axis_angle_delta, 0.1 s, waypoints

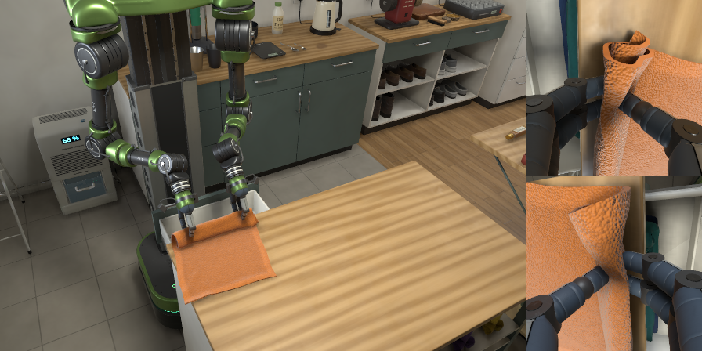R 414 -102 844, 26 -1 -96, -96 1 -26, 8, tips 0 -12 144, 12 13 146, -12 12 146. L 419 89 844, 27 -1 -96, 96 0 27, 5, tips 0 9 144, 12 -13 146, -12 -13 146. Base. Camera 1425 -376 1901, -69 37 -62, 46 89 2

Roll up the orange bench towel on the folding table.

right position: 1.4 0.1 0.2; rotation: 0.01 1.00 0.01 28.9; gripper: 0.0; thumb: 0.0 0.6 -0.2; index: 0.0 -0.5 -0.2; middle: 0.0 -0.5 -0.2
left position: 1.6 -0.1 0.2; rotation: 0.01 1.00 -0.01 28.9; gripper: 0.0; thumb: 0.0 -0.4 -0.2; index: 0.0 0.5 -0.1; middle: 0.0 0.6 -0.2
base: 0.0 0.0 0.0
